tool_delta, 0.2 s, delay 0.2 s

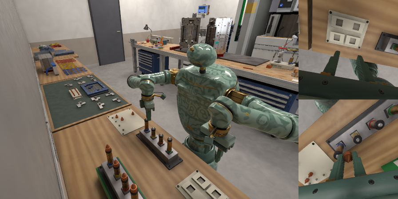R -17 526 749, 0 100 0, 22 0 -97, 20. L 234 491 437, 0 100 1, -58 -1 82, 40. Base. Camera 700, -1 48 88, 100 2 0

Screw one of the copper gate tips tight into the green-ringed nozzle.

R523553500499500466480 L500500500
